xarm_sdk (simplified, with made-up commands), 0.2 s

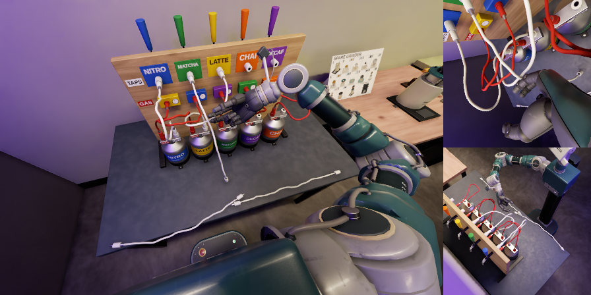R 443 -97 409, -18 98 -3, 49 6 -87, 56, tips 15 11 124, 24 82 126, 6 82 125, -10 40 66, -22 39 59. Base. Head -16 56. Camera 121 -25 721, 54 -15 -83, -28 -96 0
arm.set_servo_cartesian([442.7, -96.5, 409.5, -92.2, -29.5, 11.7])
arm.set_gripper_position(499)
arm.move_thumb(14.9, 11.0, 124.1)
arm.move_index(24.0, 82.4, 125.6)
arm.move_middle(6.0, 82.3, 125.1)
arm.move_ring(-10.0, 40.0, 65.9)
arm.move_little(-21.6, 39.3, 59.4)
base.move(0.0, 0.0, 0.0)
head.move(-16.2, 56.0)

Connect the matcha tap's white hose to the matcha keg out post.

arm.set_servo_cartesian([406.9, -101.4, 368.0, -88.5, -37.5, 13.7])
arm.set_gripper_position(501)
arm.move_thumb(15.2, 11.3, 124.1)
arm.move_index(23.8, 82.7, 125.5)
arm.move_middle(6.3, 82.7, 125.0)
arm.move_ring(-10.0, 40.7, 65.6)
arm.move_little(-20.9, 39.6, 58.5)
base.move(-0.1, 0.1, 0.0)
